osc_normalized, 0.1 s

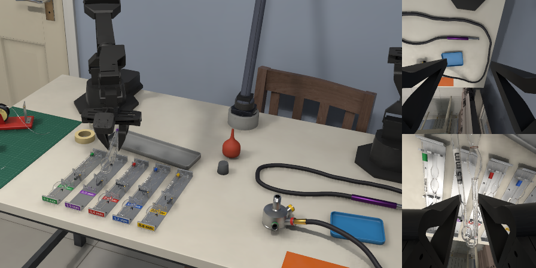R 421 -242 80, 0 0 -100, -30 95 0, 25. L 300 472 321, -3 7 -100, -3 100 7, 66. Camera 1476 369 807, -82 -29 -49, -35 94 4

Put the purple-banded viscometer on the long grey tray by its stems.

[-0.104, 0.039, 0.008, 0.006, -0.005, 0.199, 0.31, 0.000, 0.000, 0.000, 0.000, 0.000, 0.000, -1.00]
